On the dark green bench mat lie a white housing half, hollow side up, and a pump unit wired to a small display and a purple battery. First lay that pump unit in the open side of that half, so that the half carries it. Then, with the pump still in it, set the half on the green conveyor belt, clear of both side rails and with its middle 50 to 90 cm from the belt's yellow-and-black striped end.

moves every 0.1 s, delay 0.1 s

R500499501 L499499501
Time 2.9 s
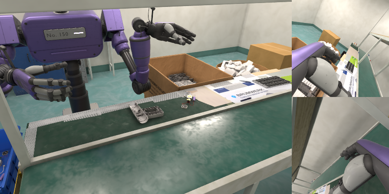C529 R398593470593497537537516409168t526482716i537682718m507683719r478684713l451681680e234670516 L567574572580539455451500413168t526518716i537318718m507317719r478316713l451319680e488665589

Li499500500m500503500
Li496500500m500534497r500518502l500504502
Li493500499m501577474r501572489l503539511
Li492500499m503593433r503602448l510593492
Li494499499m503565426r504585407l513605443
Lm503526449r503537421l509565421
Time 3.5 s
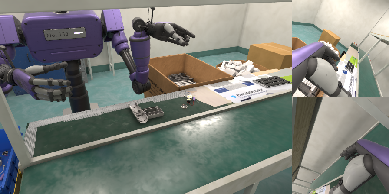C529 R398593470593497537537516409168t526482716i537682718m507683719r478684713l451681680e235670516 L567574572580539455451500413134t526519716i530318718m508398688r478393697l455369690e488665589

Li499500500m501506481r501506459l502516440
Lm501502489l500499478
Lm500500492r501500497l501499496
Ll501500497
Ll501500497
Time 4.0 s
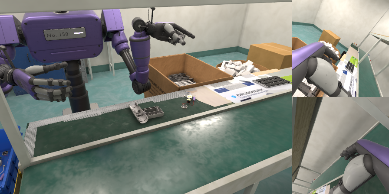C529 R398593470593497537537516409168t526482716i537682718m507683719r478684713l451681680e235670516 L567574572580539455451500413122t526519716i527317717m511424632r482430617l463434610e488665589

Ll501500497
Ll501499498
L493492496503498497500t500492501i500515502l500498497e494503499
L482480487508494492500t500488501i500519502e480502486
L475470477511492489500t500487501i500516501e481500483
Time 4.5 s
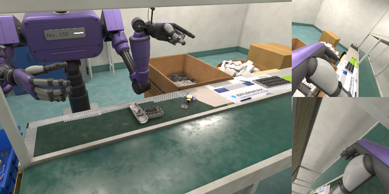C529 R398592470593497537537516409168t526482716i537682718m507683719r478684713l451681680e235670516 L567573571581539456452502412118t526517717i527322718m511424630r483430616l463432605e488665589

L475466471511492487500t500487500i500512500
L480467469511492487500t500487500i499513500
R500499502 L483467467511493486500t500488500i500513500
L485466464510495485500t500487500i500512500e512493500
L487466464509495485500t500488500i500512500e515491500
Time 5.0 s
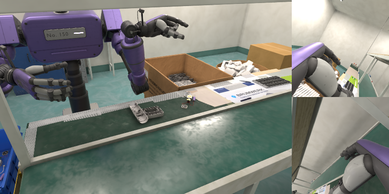C529 R398593470593497537537516409168t526482716i537682718m507683719r478684713l451681680e235670516 L555556558594526481473531409082t526494718i526349719m511424630r483430616l463431604e486660581

L491466464509495484500t500489500i500512500e507493498
L492466463508496483500t500489500i500512500e497498495
L493468464507497482500t500489500i500512500e503497498
L494471466507498482500t500490500i500512500e515493504
L495474468506498481500t500490500i500505500e523491508
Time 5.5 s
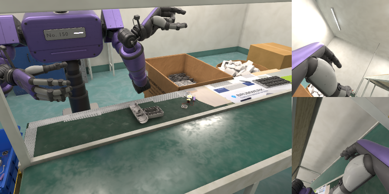C529 R398593470593497537537516409168t526482716i537682718m507683719r478684713l451681680e235670516 L549536539600500498498550413054t526476718i527368719m511424630r483430616l463431604e489655576

L495476468505498480500t500490500i500505500e525489509
L496480468505498480500t500490500e525488508
L497484470505498481500t500498499i500506499m500500499r500500499e524487508
L497490471505498481500t501486497i501519496m500500496r500499496l501500497e522487508
L496494471505498481500t500496500i500503500m500499500r499500500l501500500e520487507
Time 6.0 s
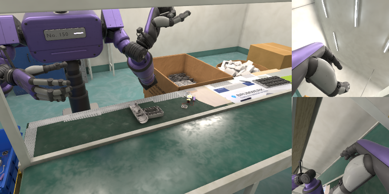C529 R398593470593497537537516409168t526482716i537682718m507683719r478684713l451681680e235670516 L546523521594466506525554419036t527462717i527376719m511424630r483430616l463431604e502647579

L495499472505498482500t501485498i501509498m500500498r500500497l500500498e518487506
L495503472506499482500t499504502i498491502m500500503r500500502l500500502
L495507472507499482500
L496510473508498483500
L497512473509498483500t500503500i500497500
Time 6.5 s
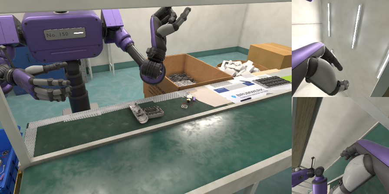C529 R398592470593497537537516409168t526482716i537682718m507683719r478684713l451681680e234670516 L542522505575435508548546426028t526456717i527380719m511424629r483430615l463431604e512640582

L498514473510499483500i500499500e514486503
L500515473511499484500e514485503
L503515474512499485500e513486503
L506516476513499486500e513487504
L510516479514499486500
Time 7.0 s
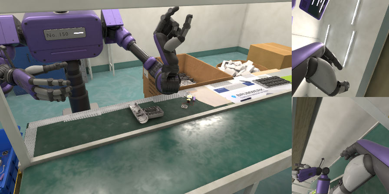C529 R398593470593497537537516409168t526482716i537682718m507683719r478684713l451681680e235670516 L540529489550413500566539436032t526459717i527377719m511424630r483429615l463431604e521632586

L513516482514499486500
L516515484515499486500
L518514487516500487500
L521514492516501488500
L522514497516501488500
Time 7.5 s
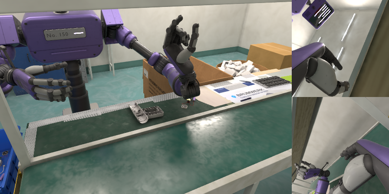C529 R398593470593497537537516409168t526482716i537682718m507683719r478684713l451681680e235670516 L545538476525406479578533446032t526459717i527377719m511424630r483429615l463431604e531624593

L522513500516500487500
L521513504516500488500
L519514508517501488500e517479518
L515515510517502488500e516479518
L512514512516502488500e513480515
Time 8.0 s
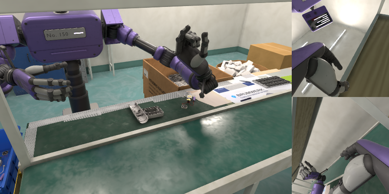C529 R398593470593497537537516409168t526482716i537682718m507683719r478684713l451681680e235670516 L555547474502412452585527454032t526459717i527377719m511424630r483429615l463431604e542614607

L508515511516502489500e511482513
L505515510515502489500
L502517510515502488500
L501517509516502488500
L499517508516502489500
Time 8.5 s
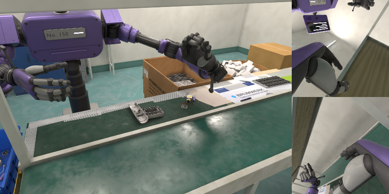C529 R398593470593497537537516409168t526482716i537682718m507683719r478684713l451681680e234670516 L558558477483431429588521458032t526459717i527377719m511424630r483429615l463431604e551603623

L497517507516502489500
L495518506517501489500
L494518505517501489500
L493518505516501489500
L492518504516501489500
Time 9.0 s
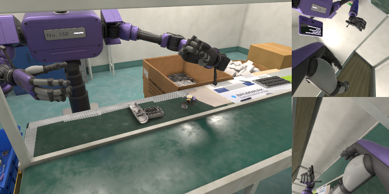C529 R398592470593497537537516409168t526482716i537682718m507683719r478684713l451681680e234670516 L556571479470461413591515462032t526459717i527377719m511424630r483429615l463431604e555592635

L492519504517500489500
L491518505517500489500
L491518505516499488500
L491518505516499488500
L491519506516499489500e501485495
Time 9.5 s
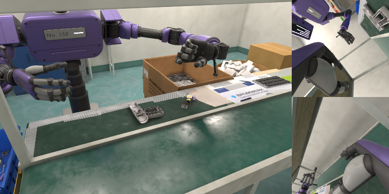C529 R398593470593497537537516409168t526482716i537682718m507683719r478684713l451681680e234670516 L551584480467495406594506467032t526459717i527377719m511424630r483429615l463431604e557583645

L492519506516498489500
L491520507515498488500
L491521509514497487500
L491522512514497487500
L493523514514497487500
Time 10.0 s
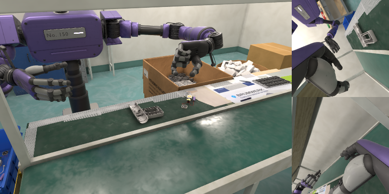C529 R398593470593497537537516409168t526482716i537682718m507683719r478684713l451681680e234670516 L547599483476529407596492472032t526459717i527377719m511424630r483429615l463431604e558574652

L493527518513498486500
L493530522512499486500
L494524519510500490500
L497510510505501496500
hold
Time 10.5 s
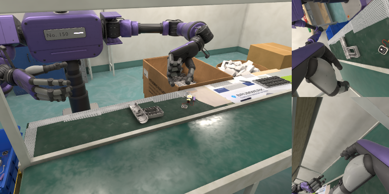C529 R398592470593497538537516409168t526482716i537682718m507683719r478684713l451681680e234670516 L545615493492552415593473474032t526459717i527377719m511424630r483429615l463431604e558570659

hold
hold
hold
hold
L499498502
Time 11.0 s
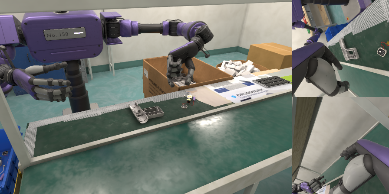C529 R398593470593497537537516409168t526482716i537682718m507683719r478684713l451681680e235670516 L545616493490554416592474473032t526459717i527377719m511424630r483429615l463431604e558570658

L498498502
hold
hold
hold
L508508513506499500500
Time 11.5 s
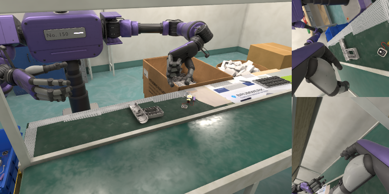C529 R398593470593497537537516409168t526482716i537682718m507683719r478684713l451681680e234670516 L545616493491554416592474473032t526459717i527377719m511424630r483429615l463431604e558570659

L517518524511498500500
L522525531514498501500
L523528533516498501500e501500483
L523528533517498501500e501499481
L523527533517497500500
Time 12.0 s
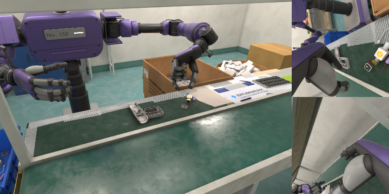C529 R398592470593497537537516409168t526482716i537682718m507683719r478684713l451681680e234670516 L555629508492571430594481470032t526459717i527377719m511424630r483429615l463431604e558570659

L523529533517497500500
L523528531517497500500
L520525528516498499500
L517522523514498499500
L513521518511498499500
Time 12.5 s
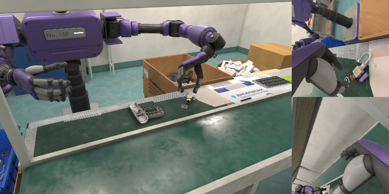C529 R398593470593497537537516409168t526482716i537682718m507683719r478684713l451681680e234670516 L567644526493587452595491470032t526459717i527377719m511424630r483429615l463431604e558570655

L509522514508499499500
L503521508
L500518503502499498500
L499513501
L499509501
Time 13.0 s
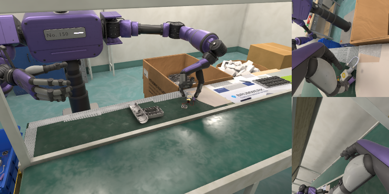C529 R398593470593497537537516409168t526482716i537682718m507683719r478684713l451681680e234670516 L571656531494591460595494471032t526459717i527377719m511424630r483429615l463431604e558573652

L500505501
hold
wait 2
Li499508500
L499500501i500512500
Li500512500
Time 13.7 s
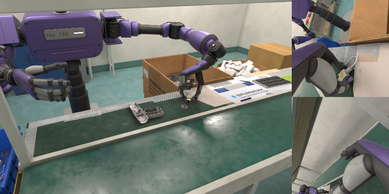C529 R398593470593497537537516409168t526482716i537682718m507683719r478684713l451681680e234670516 L571658531494592460595493471032t526459717i526378720m511424630r483429615l463431604e558573651

Li500504500
Lt500495500i500501499m500500499r500500499l501500499
Lt501494499i501501498m499500496r500500496l501500496
Lt501492499i501504499m499500495r500500495
Lm499500495r500499495l500499496
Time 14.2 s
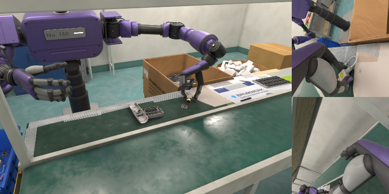C529 R398593470593497537537516409168t526482716i537682718m507683719r478684713l451681680e234670516 L571658531495592460595493471024t526457717i527389719m511424629r483430614l463431603e558573652

Lt501495500m499500495r499499496l500499497
Lt501495500i501503500m499500496r499499496l500499497
Lt501495500i500504499m500500496r499499497l501499497
Lt501493499i500506499m500500496r500499497
Lt501492498i500507498r500498497l501500498
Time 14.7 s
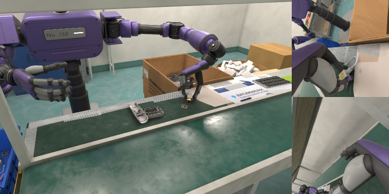C529 R398593470593497537537516409168t526482716i537682718m507683719r478684713l451681680e234670516 L571658531495592460595493471016t525451717i529393719m510424621r482429607l462430597e558573652

Lt502491498i501508498m500499497r500498497l500500498
Lt502490498i500509498m501499497r500499497l500499497
Lt502489498m501499497r500499497
Lt502488498i500510497m501500497l501499498
Lt503486498i502512497m500500497r499499498l501499498
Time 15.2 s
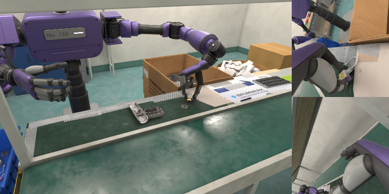C529 R398593470593497537537516409168t526482716i537682718m507683719r478684713l451681680e234670516 L571658531495592460595493471016t525450717i528394719m511422616r483427603l462428593e558573652

L499498501
L499490501t503484497i502514496m500499497r499499497l500500498
L499481500t503483496i502516495m500499497l500500498
L499471500500498500500t502484496r500498497e501493486
L497467500500497500500t501489498i501511497m500500498l501499498e501491488
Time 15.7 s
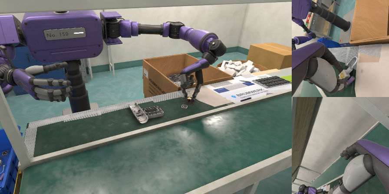C529 R398593470593497537537516409168t526482716i537682718m507683719r478684713l451681680e234670516 L571654531495591460595493471015t526449717i527394719m512421612r482426599l461428591e558572652

L497463500500496501500t501490498
L496461499500495501500t501488497i502512496
L496459499500494501500t501486497i502514496
L493458498500494501500t501484496i502516495
L488457495499493501500t502483496i503517495
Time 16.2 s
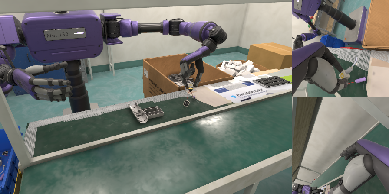C529 R398592470593497537537516409168t526482716i537682718m507683719r478684713l451681680e235670516 L570634530498592460598493480015t526449718i527394719m512421610r482425598l461427589e558567656

L480460490499492501500i503517495
L470467485500492501500
L462476480500492501500t502483496
L457486477499492501500e501495486
L454492476498492501500
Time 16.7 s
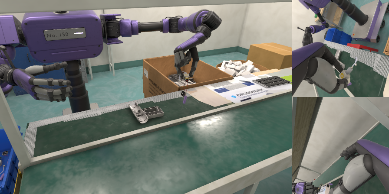C529 R398593470593497537537516409168t526482716i537682718m507683719r478684713l451681680e235670515 L557615523505592461600493496015t525449717i528394719m512421610r482425598l461427589e558564657

L452494475497492502500
L453496475498493502500
L455497477498494502500
L457497478497494503500
L459497479497494503500e501497480
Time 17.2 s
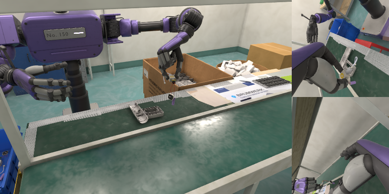C529 R398593469593497537537516409168t526482716i537682718m507683719r478684713l451681680e234670516 L533613509512592463599492512015t525449717i528394719m512421610r482425598l461427589e558562652

L461498480497494502500
L461500480497494502500
L460500480497494502500
L458501479497494502500
L455502476498494502500
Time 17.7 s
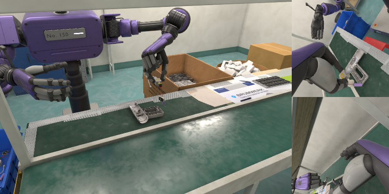C529 R398592470593497537537516409168t526482716i537682718m507683719r478684713l451681680e235671515 L512612498516592464596494526015t525449717i528394719m512421610r482425598l461427589e558559644

L455502476498493501500
L458501478497494501500e496493466
L464500482497495501500e496494470
L473500487497497501500
L486502494
